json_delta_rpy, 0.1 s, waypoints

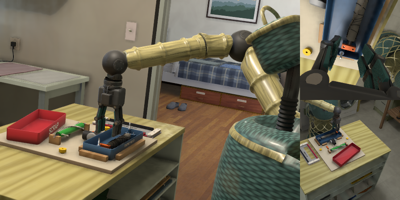R 662 83 112, 0 0 -100, -90 -43 0, 50. Camera -547 1063 575, 70 -68 -22, -67 -73 11

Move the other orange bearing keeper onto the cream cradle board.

{"arm": {"position": {"x": 0.5, "y": 0.4, "z": -28.8}, "rotation": {"roll": -0.2, "pitch": 0.2, "yaw": 0.5}}}
